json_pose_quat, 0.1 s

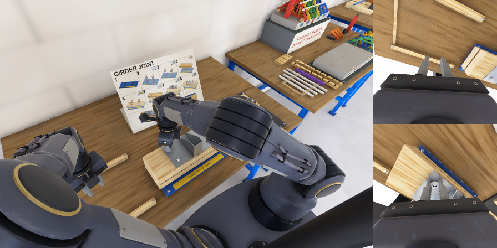R 433 44 110, 0 0 -100, 76 -65 0, 18. L 376 326 171, 0 0 -100, 35 -94 0, 29. Base. Camera 33 234 760, 54 -36 -76, -52 -85 3
{"right": {"position": [0.433, 0.044, 0.110], "rotation": [0.003, 0.909, 0.417, 0.000], "gripper": 0.018}, "left": {"position": [0.376, 0.326, 0.171], "rotation": [0.001, 0.984, 0.175, -0.001], "gripper": 0.029}, "base": [0.000, 0.000, 0.000]}

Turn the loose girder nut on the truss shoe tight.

{"right": {"position": [0.433, 0.044, 0.111], "rotation": [0.000, 0.909, 0.417, -0.003], "gripper": 0.033}, "left": {"rotation": [0.001, 0.984, 0.175, 0.000]}}
